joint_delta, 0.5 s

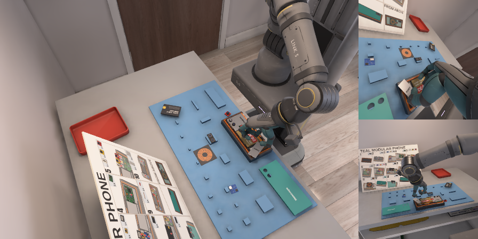R joints -6 24 58 100 -47 84 141, 362 272 879, 5 20 -98, 47 -87 -15, 15, tips 14 20 90, 14 59 91, 6 36 62. Torso joints 409. Base. Camera 684 509 1490, -23 -54 -81, -89 45 -4

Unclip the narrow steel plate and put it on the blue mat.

R420573450458455531589499t500500500i500500500m500500500 B500500500
